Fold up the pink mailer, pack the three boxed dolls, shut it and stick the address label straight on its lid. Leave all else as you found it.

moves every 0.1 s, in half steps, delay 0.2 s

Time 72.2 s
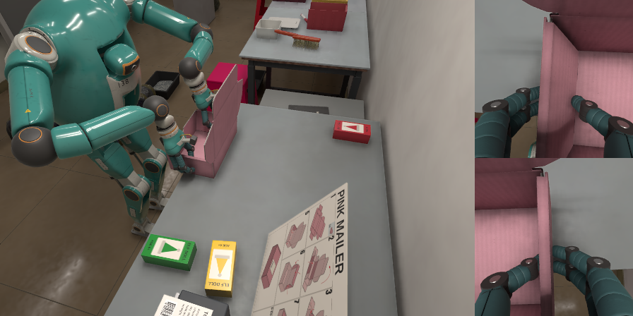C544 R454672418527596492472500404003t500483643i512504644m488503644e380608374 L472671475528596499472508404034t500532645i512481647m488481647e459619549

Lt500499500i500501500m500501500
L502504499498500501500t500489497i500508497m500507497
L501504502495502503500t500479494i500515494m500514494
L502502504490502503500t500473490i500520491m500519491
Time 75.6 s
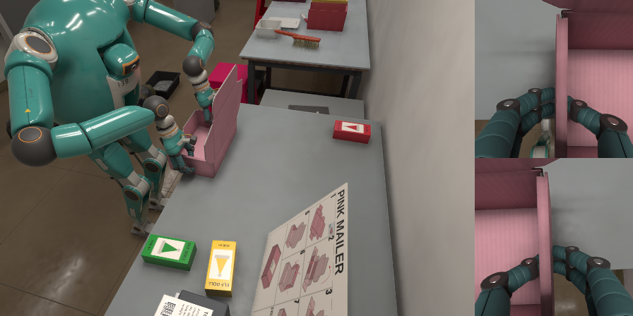C544 R454672418527596492472500404003t500483643i512504644m488503644e380608375 L473672477526596492466501406004t500517644i512495645m488496644e460620557

L500514500t500485493i500511495m500509496
L500518500t500480491i500515493m500513494
L500522500t500480490
L500526500t500479490i500516492m500514493
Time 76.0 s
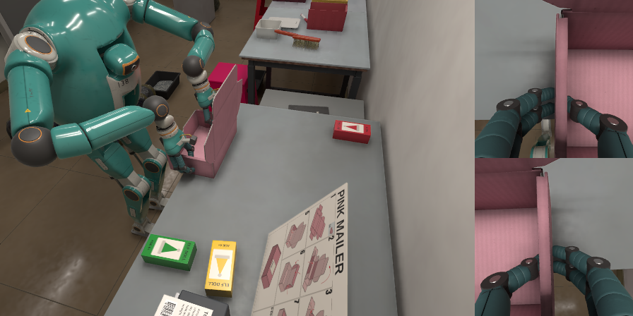C544 R454672418527596492472500404003t500483643i512504644m488503644e380608374 L473672477526596492466501406004t500517643i512495645m488496645e460620557

L501526502501500502500t500480491m500516492
L501526502
hold
hold
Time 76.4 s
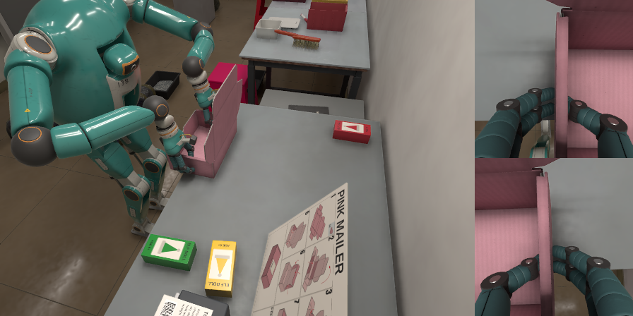C544 R454672418527596492472500404003t500483643i512504644m488503644e380608375 L473672477527596491466500406003t500516643i512496644m488497644e460620557

L501528502
L501530502
hold
L502532504
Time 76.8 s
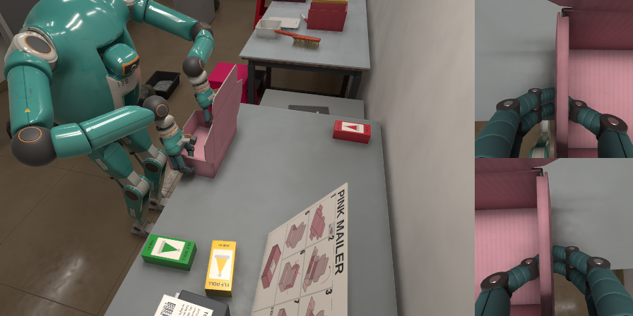C544 R454672418527596492472500404003t500483643i512504644m488503644e380608375 L473672477527596491466500406003t500516643i512496644m488497644e460620557

hold
hold
R496508497 L501520502
R499500498501500502500 L501508502501500502500
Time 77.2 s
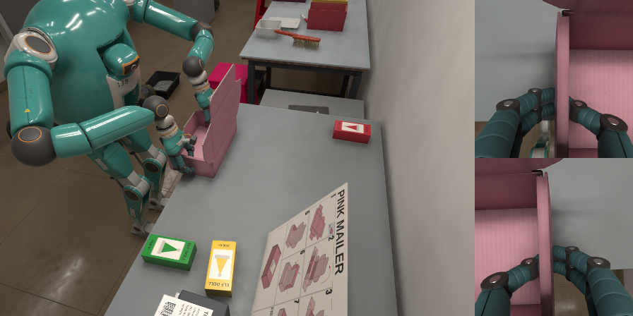C544 R454672418528596492472500404003t500483643i512504644m488503644e381608375 L473672477527596490466500406003t500516643i512496644m488497644e460620557

R505494502 L505498504
R513488507500498500500 L511490508
R525490521 L523488522
R535498531500498500500 L531494533500498500500
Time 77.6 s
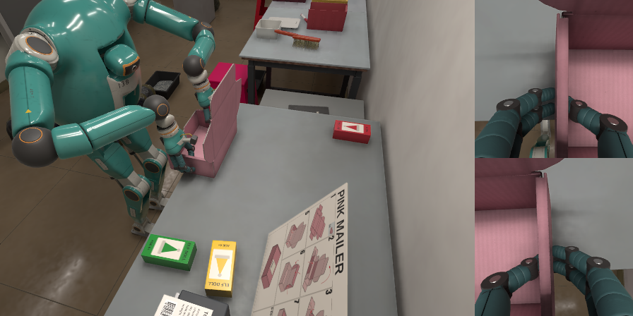C544 R455670418527596492473500404003t500483644i512504645m488504645e382607375 L474671478526596491466500406003t500517643i512496644m488497644e460619558

R541502537 L537502539
R541500537500498500500 L537502539
R541500537 L537502539500498500500
R537502535500498500500 L534502534
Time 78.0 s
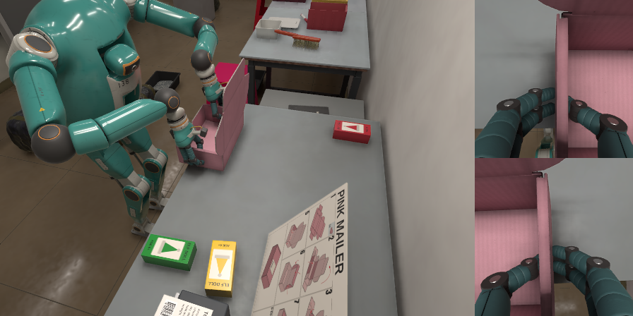C544 R462669425528596493474500404003t500483644i512504645m488504645e389609379 L481670485527596491467500406003t500517643i512496644m488497644e461617564

R523504522 L521502523
hold
hold
hold
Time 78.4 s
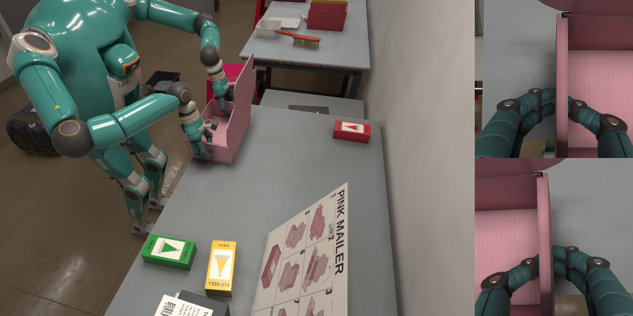C544 R469669431528596493475500403003t500483644i512504645m488504644e397611384 L486670491527596491468500405003t500517643i512496644m488497644e461616570

Ri500484491
hold
R498504501 L498504501
R496506500 L498506501
hold
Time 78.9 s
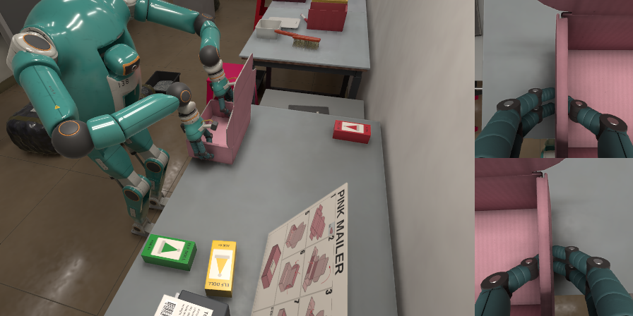C544 R469669430528596493475500403003t500483644i512504645m488504644e397611384 L486670491527596491468500405003t500517643i512496644m488497644e461616570

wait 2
B501499500
B502495500
B503489500
B505483500
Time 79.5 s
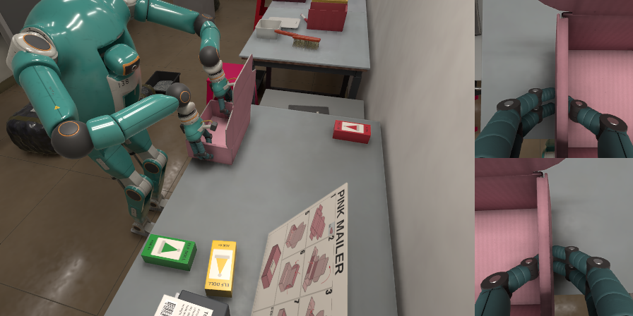C544 R468670430528596493475500403003t500483644i512504645m488503644e397611383 L486670490527596491468500405003t500517643i512496644m488497644e461616569

B507478500
B508473500
B509470501
B511467501
